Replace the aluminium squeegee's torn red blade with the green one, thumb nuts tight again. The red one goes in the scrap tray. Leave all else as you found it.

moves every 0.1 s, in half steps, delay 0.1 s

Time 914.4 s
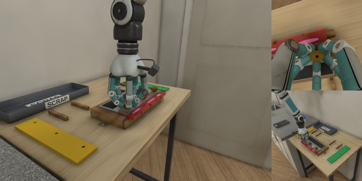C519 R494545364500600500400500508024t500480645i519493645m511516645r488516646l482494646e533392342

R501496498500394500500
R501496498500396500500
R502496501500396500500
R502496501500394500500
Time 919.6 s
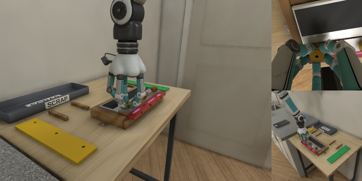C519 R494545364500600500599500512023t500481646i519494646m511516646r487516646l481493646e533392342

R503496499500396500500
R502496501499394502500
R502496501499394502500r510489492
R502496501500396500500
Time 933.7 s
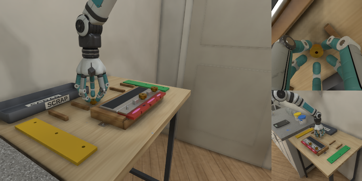C519 R459552396498600501425498566041t500472646i527491646m517524647r483523647l472491647e523422354

R522446493505592521500t500502499i497501499m498496498r502497498l504501498
R536458490502592523500t500500501i500500501m500499500r500499500l501500500
R550468490500592524500t500500501i499500500
R558474489497592527500t500500501i501500501
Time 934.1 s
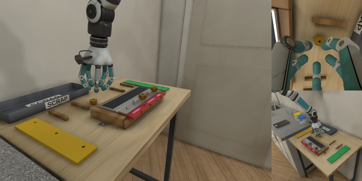C519 R465540395484598512494487599039t500472647i526492647m516522646r484522646l474491646e531402350

R559478487494586527500
R557482488494580527500
R554484488491578528500
R559486487483584525500
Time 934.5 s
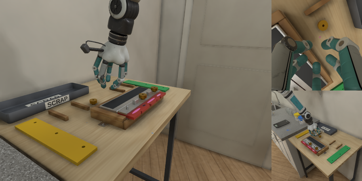C519 R477536392473594520555498583039t500473647i527492647m516522647r483522647l474491647e538391348

R564490488477590520500
R561494488472586510500
R556498489468580498500
R552500491470576492500
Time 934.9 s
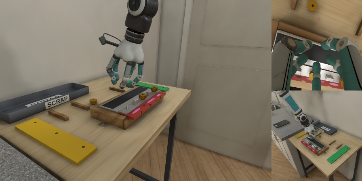C519 R490535389478596517594516531039t500473647i527492647m516522647r483522647l474491647e543386348

R552502491472576488500
R552504491475576488500
R552510491476580486500
R550514490480580484500
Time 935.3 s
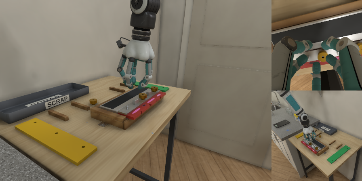C519 R502537387494600505595507471039t500473647i527492647m516522647r483522647l474491647e544386351

R535520495487554487500
R517522497
R507516497
hold
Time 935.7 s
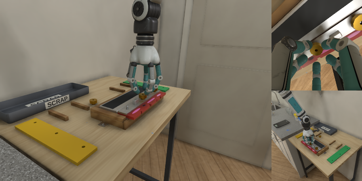C519 R507541386500600500586500449039t500473647i527492647m516522647r483522647l474491647e543389353

hold
hold
R500504500
R498510499500498500500
R498514499
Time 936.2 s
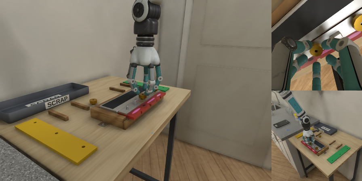C519 R507542386500600500586500449039t500473647i527492647m516522647r483522647l474491647e543391354

R501516498t500503499i497501499m499498500r501499500l501501500
R503512499t500506499i494502499m497496500r503496500l505502500
R503508499m497496500
Rt500505500i495501500m497496500r503496500l505501500
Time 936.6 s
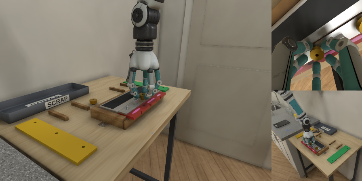C519 R506545386501600500587499450035t500475646i524492647m515521647r484521647l475492647e541392355

Rt500501500i498500500
Rt500504498i494502497m496494497r504495497l506502497
R503500499500492500500t500510494i485505491m490487490r510487491l515505491
R501500498500456500500t500517490i478507485m485480484r515481485l522507485
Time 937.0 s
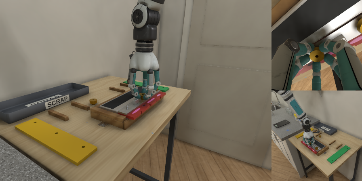C519 R506546386500600500587500450027t500479646i520493646m513518647r487517647l480493646e541393355

R501498498499416502500t500517490i479507486m486480485r514481485l522507486
R501496498499398502500m488480486r514482486l520508487
R503496499500396500500i479506487
R503496499500394500500i479505487
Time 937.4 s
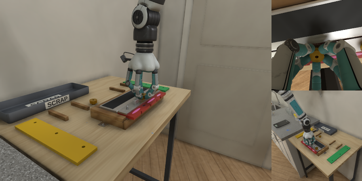C519 R506546386500600500600500500023t500480645i518495644m511517645r488516645l482493644e541393355

R503496499500394500500
R502496501499396502500
R500496500499396502500
R500496500500396500500
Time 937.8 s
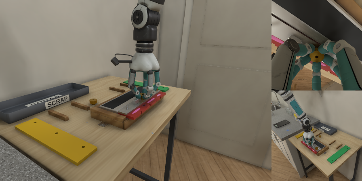C519 R506546386500600500570500572023t500480645i518494644m511516645r488516645l482493644e541393355

R500496500500394500500
R500496500500394500500m489479486r513482487
R503496499500396500500
R503496499500396500500
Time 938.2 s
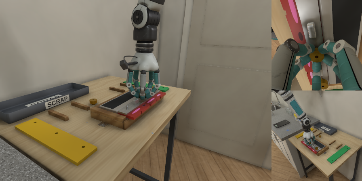C519 R506546386500600500488500599023t500480645i518494644m511516645r488516645l482493644e541393355

R501496498500394500500
R501496498500394500500
R501496498500396500500
R501496498500396500500
